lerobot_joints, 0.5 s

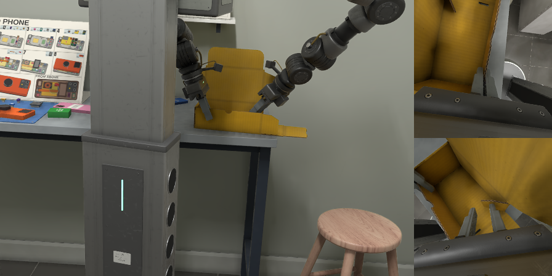R joints 60 55 -119 108 -4 -10 -127, 404 -225 60, 26 60 -76, 92 -40 0, 28. L joints 61 3 -113 100 -41 -35 -94, 317 -85 47, 4 -42 -91, -100 -9 0, 3. Torso joints 884. Base. Camera -1236 -452 495, 92 22 -31, 25 -97 5
{"right_j1.pos": 60.3, "right_j2.pos": 55.0, "right_j3.pos": -118.9, "right_j4.pos": 108.0, "right_j5.pos": -3.7, "right_j6.pos": -9.6, "right_j7.pos": -126.6, "right_grip.pos": 25, "left_j1.pos": 60.7, "left_j2.pos": 2.9, "left_j3.pos": -113.4, "left_j4.pos": 100.3, "left_j5.pos": -40.6, "left_j6.pos": -35.3, "left_j7.pos": -94.2, "left_grip.pos": 3, "t1.pos": 883.8, "forward.pos": 0.0, "left.pos": 0.0, "turn_left.pos": 0.0}

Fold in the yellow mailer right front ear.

{"right_j1.pos": 68.8, "right_j2.pos": 63.6, "right_j3.pos": -124.6, "right_j4.pos": 106.8, "right_j5.pos": -18.8, "right_j6.pos": 12.3, "right_j7.pos": -150.1, "right_grip.pos": 25, "left_j1.pos": 60.8, "left_j2.pos": 2.8, "left_j3.pos": -113.4, "left_j4.pos": 100.2, "left_j5.pos": -40.8, "left_j6.pos": -35.0, "left_j7.pos": -94.3, "left_grip.pos": 0, "t1.pos": 883.4, "forward.pos": 0.0, "left.pos": 0.0, "turn_left.pos": 0.0}
